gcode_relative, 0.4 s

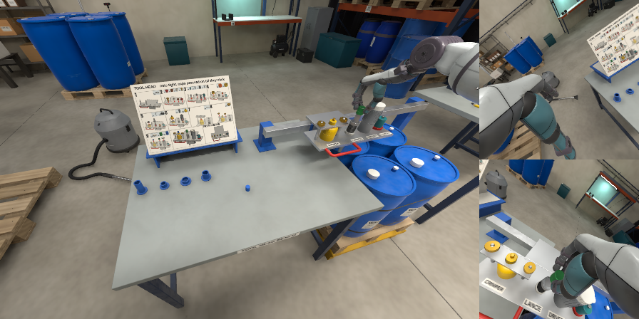R 759 -680 290, -1 0 -100, 100 4 -1, 20, tips 22 34 153, 34 74 154, 9 74 154. L 636 544 434, 1 0 -100, -100 -1 -1, 119, tips 21 14 152, 30 -130 154, 6 -130 154. Base. Head -14 44. Camera 219 -20 647, 70 -18 -69, -24 -97 0

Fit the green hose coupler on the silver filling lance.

T1 G91 G1 X0.3 Y0.6 Z1.7 A0.0 B0.0 C0.0 S29.9
T1 M100 (thumb) 0.1 -6.1 0.0
T1 M100 (index) 0.2 8.6 0.2
T1 M100 (middle) 0.0 8.7 0.3
